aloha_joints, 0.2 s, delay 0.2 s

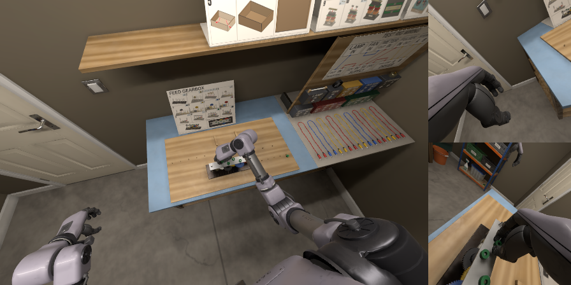R joints 6 9 106 46 -96 -64, 437 -209 123, 2 2 -100, 26 97 3, 7, tips 15 35 124, 21 57 126, 5 57 125, -12 43 55, -28 40 51. L joints -9 36 122 26 -72 19, 441 389 206, 0 0 -100, -100 0 0, 44, tips 15 -18 124, 23 -76 126, 5 -76 125, -13 -76 122, -34 -77 109. Torso joints 797. Base. Head -29 62. Camera 216 -32 871, 41 -23 -88, -49 -87 0
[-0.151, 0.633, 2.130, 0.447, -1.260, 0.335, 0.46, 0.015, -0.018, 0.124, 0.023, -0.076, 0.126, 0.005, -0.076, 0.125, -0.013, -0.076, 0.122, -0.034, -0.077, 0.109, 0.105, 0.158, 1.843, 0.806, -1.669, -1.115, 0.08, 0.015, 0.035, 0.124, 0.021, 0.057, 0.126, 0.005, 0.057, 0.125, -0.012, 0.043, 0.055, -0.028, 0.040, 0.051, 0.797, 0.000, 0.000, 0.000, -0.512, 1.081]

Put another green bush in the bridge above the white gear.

[-0.150, 0.633, 2.130, 0.448, -1.260, 0.335, 0.46, 0.014, -0.017, 0.124, 0.024, -0.076, 0.126, 0.005, -0.076, 0.125, -0.014, -0.076, 0.122, -0.035, -0.077, 0.109, 0.106, 0.160, 1.847, 0.808, -1.672, -1.111, 0.11, 0.015, 0.033, 0.124, 0.021, 0.059, 0.126, 0.005, 0.059, 0.125, -0.012, 0.042, 0.056, -0.027, 0.040, 0.051, 0.797, 0.000, 0.000, 0.000, -0.510, 1.079]
